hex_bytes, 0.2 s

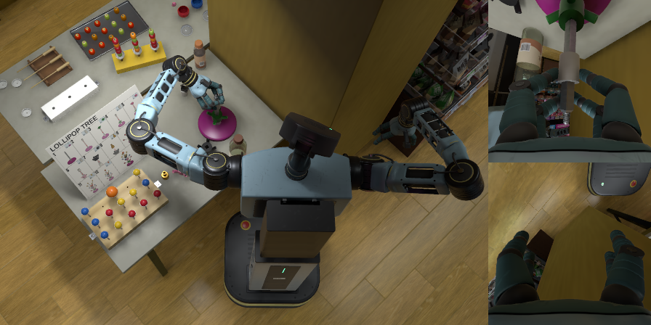R 577 1654 765, 0 100 0, -100 0 1, 112, tips 19 -66 131, 19 66 131, -19 66 131, -19 -66 131. L -49 1706 929, 69 68 -26, 32 4 95, 22, tips 18 18 129, 19 -20 131, -19 -5 125, -19 5 125. Base. Camera 1897, 2 93 37, 100 -3 0

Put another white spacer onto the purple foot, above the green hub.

8008008008008008000008008008008008008008008008008008008008F88078F4800800800EFF800800800800800800800800800800800800800800800
